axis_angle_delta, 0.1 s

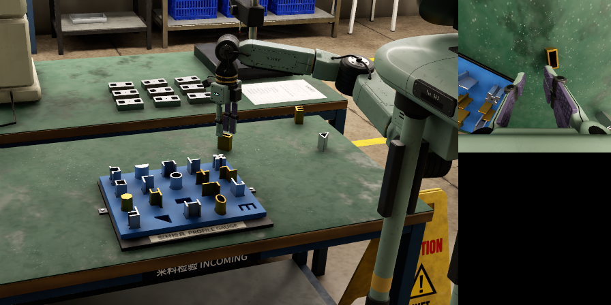R 752 299 81, -1 0 -100, 52 -86 0, 34. Base. Camera -870 901 851, 84 -32 -44, -34 -94 4

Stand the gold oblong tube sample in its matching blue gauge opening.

position: 3.5 -1.6 -0.3; rotation: 0.00 -0.08 1.00 9.8
base: 0.0 0.0 0.0
